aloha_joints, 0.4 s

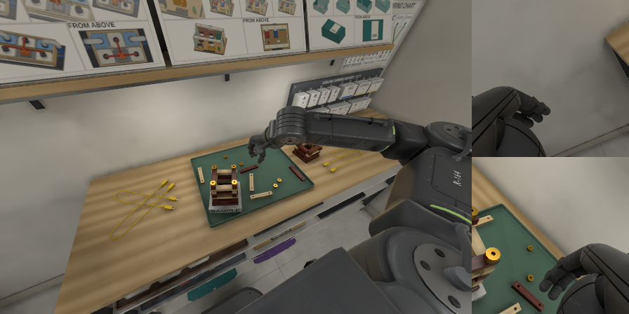R joints 92 77 -87 135 61 -73 60, 444 -260 190, 0 -1 -100, 100 3 0, 22, tips 12 22 104, 20 57 105, 6 56 105, -8 34 55, -18 32 50. L joints 35 116 -47 113 89 -40 28, 401 520 203, 0 0 -100, -97 -26 0, 81, tips 13 10 103, 18 -89 104, 3 -90 105, -11 -90 102, -24 -88 86. Torso joints 707. Base. Head -25 44. Camera 126 -34 561, 65 -30 -69, -42 -91 0
[0.615, 2.027, -0.824, 1.976, 1.555, -0.690, 0.494, 1.00, 0.013, 0.010, 0.103, 0.018, -0.089, 0.104, 0.003, -0.090, 0.105, -0.011, -0.090, 0.102, -0.024, -0.088, 0.086, 1.602, 1.350, -1.526, 2.354, 1.073, -1.277, 1.046, 0.27, 0.012, 0.022, 0.104, 0.020, 0.057, 0.105, 0.006, 0.056, 0.105, -0.008, 0.034, 0.055, -0.018, 0.032, 0.050, 0.707, 0.000, 0.000, 0.000, -0.435, 0.767]

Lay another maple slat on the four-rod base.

[0.615, 2.027, -0.825, 1.976, 1.555, -0.689, 0.493, 1.00, 0.013, 0.010, 0.103, 0.018, -0.089, 0.104, 0.003, -0.090, 0.105, -0.011, -0.090, 0.102, -0.024, -0.088, 0.086, 1.598, 1.322, -1.514, 2.371, 1.096, -1.261, 1.021, 0.27, 0.012, 0.022, 0.104, 0.020, 0.056, 0.105, 0.006, 0.056, 0.105, -0.008, 0.034, 0.056, -0.018, 0.032, 0.050, 0.707, 0.000, 0.000, 0.000, -0.435, 0.766]
